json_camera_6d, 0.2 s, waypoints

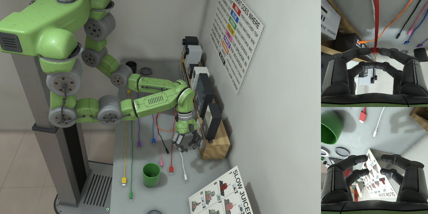R 123 188 1108, 11 94 32, 90 -23 37, 26, tips 18 -21 131, 18 21 131, -18 21 131, -18 -21 131. L 105 -77 1493, 6 5 100, -98 -18 6, 15, tips 18 16 130, 18 -15 130, -18 -6 130, -18 5 129. Base. Camera 1070, 9 -73 -68
{"right": {"position": [0.123, 0.188, 1.108], "rotation": [-0.419, -0.246, 0.874, 0.901, -0.231, 0.366], "gripper": 0.026, "thumb": [0.018, -0.021, 0.131], "index": [0.018, 0.021, 0.131], "middle": [-0.018, 0.021, 0.131], "ring": [-0.018, -0.021, 0.131]}, "left": {"position": [0.105, -0.077, 1.493], "rotation": [-0.180, 0.983, -0.041, -0.982, -0.178, 0.064], "gripper": 0.015, "thumb": [0.018, 0.016, 0.130], "index": [0.018, -0.015, 0.130], "middle": [-0.018, -0.006, 0.130], "ring": [-0.018, 0.005, 0.129]}, "base": [0.000, 0.000, 0.000]}

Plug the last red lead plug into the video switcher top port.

{"right": {"position": [0.104, 0.203, 1.137], "rotation": [-0.288, -0.283, 0.915, 0.957, -0.129, 0.261], "gripper": 0.026, "thumb": [0.018, -0.021, 0.131], "index": [0.018, 0.021, 0.131], "middle": [-0.018, 0.021, 0.131], "ring": [-0.018, -0.021, 0.131]}, "left": {"position": [0.105, -0.077, 1.493], "rotation": [-0.180, 0.983, -0.042, -0.982, -0.178, 0.064], "gripper": 0.000, "thumb": [0.018, 0.010, 0.128], "index": [0.016, -0.007, 0.126], "middle": [-0.018, 0.002, 0.125], "ring": [-0.018, -0.002, 0.126]}, "base": [0.000, 0.000, 0.000]}
